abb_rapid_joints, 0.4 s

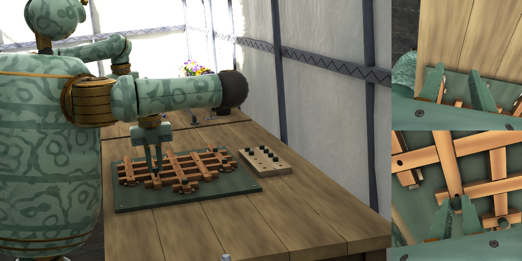R joints 100 29 -96 132 -129 104 13, 345 -80 56, 0 0 -100, 86 -52 0, 15. L joints 111 55 -90 99 136 -118 -38, 523 303 158, 0 0 -100, 85 -53 0, 37. Torso joints 236. Base. Camera -567 -1386 515, 62 75 -23, 75 -65 -10
T_ROB_R: MoveAbsJ [100.0,28.7,-95.9,132.4,-129.3,104.0,12.6], vmax, fine, tool0;
T_ROB_R: g_MoveTo 15.5;
T_ROB_L: MoveAbsJ [111.1,55.3,-90.0,99.4,135.8,-118.5,-37.5], vmax, fine, tool0;
T_ROB_L: g_MoveTo 36.8;
Set_torso [236.3];
Set_base [0.0,0.0,0.0];

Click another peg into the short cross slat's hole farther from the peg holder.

T_ROB_R: MoveAbsJ [98.9,28.7,-97.1,132.2,-130.8,103.2,12.9], vmax, fine, tool0;
T_ROB_R: g_MoveTo 0.5;
